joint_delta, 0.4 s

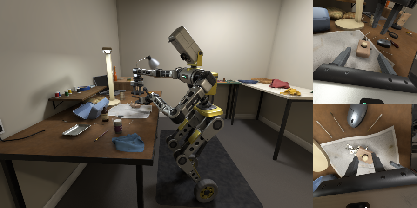R joints 84 58 -77 100 -92 97 154, 455 -289 126, 2 2 -100, -92 39 -1, 40. L joints 44 14 -69 103 -153 36 21, 436 -169 87, 43 -84 -34, -89 -46 0, 80. Torso joints 295. Base. Camera 550 1095 424, -19 -94 -28, -98 20 0

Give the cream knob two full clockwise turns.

R500500500501500500501500 L501501501503501502501500 B500500500
